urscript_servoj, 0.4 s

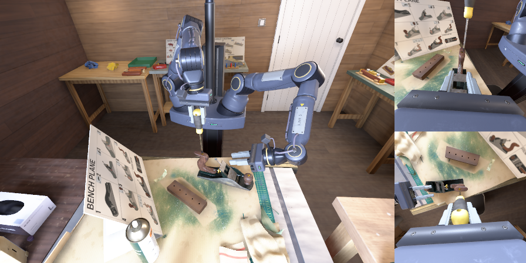R joints -65 52 -56 71 25 81 21, 474 50 292, 1 6 -100, -11 -99 -6, 32. L joints 41 54 29 79 -160 -75 -123, 498 197 136, -10 -92 -37, -99 10 0, 30. Torso joints 589. Base. Camera 1038 203 670, -77 -22 -59, -24 97 -5
servoj([-1.1405, 0.9062, -0.9816, 1.2453, 0.4442, 1.4094, 0.3609]) # right
rq_move(181) # right
servoj([0.7238, 0.9494, 0.5036, 1.3758, -2.8007, -1.3117, -2.1391]) # left
rq_move(185) # left
set_torso([0.589])
set_base([0.000, 0.000, 0.0000])

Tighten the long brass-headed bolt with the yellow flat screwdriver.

servoj([-1.0195, 0.8689, -0.8074, 1.1848, 0.3437, 1.4351, -0.2654]) # right
rq_move(254) # right
set_base([0.000, 0.000, -0.0003])
